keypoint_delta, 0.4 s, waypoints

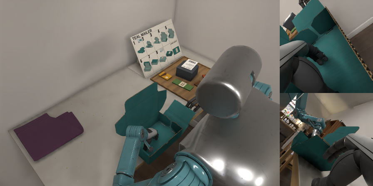R 295 948 891, -61 70 -38, -59 -71 -37, 50, tips 15 14 124, 21 79 125, 4 80 125. L 55 982 683, 0 100 2, -58 1 -81, 85, tips 15 5 124, 21 -96 126, 5 -95 125. Base. Camera 1818, 0 67 74, 100 0 0

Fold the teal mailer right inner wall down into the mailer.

R466461469490494492491481493t500499500i500502500m500500500 L498514497504499502499500494t500497500i500501500m500500501 B500500500
